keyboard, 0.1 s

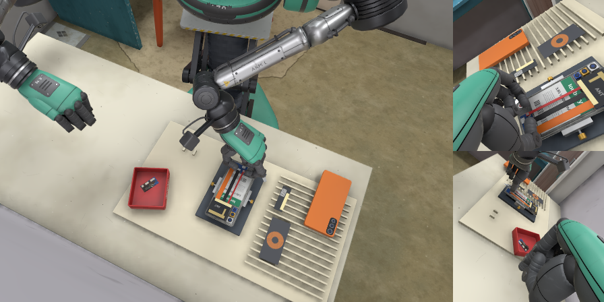R -280 591 356, 18 98 -9, 88 -20 -43, 0, tips 21 44 80, 18 47 124, 6 44 74, -10 40 67, -23 39 60. L 46 680 277, -7 99 -14, -91 0 42, 6, tips 18 -32 106, 18 -63 108, 6 -43 74, -10 -40 66, -21 -39 60. Base. Camera 720, 2 90 44, 100 -2 0

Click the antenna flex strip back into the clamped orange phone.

L> a1 s8
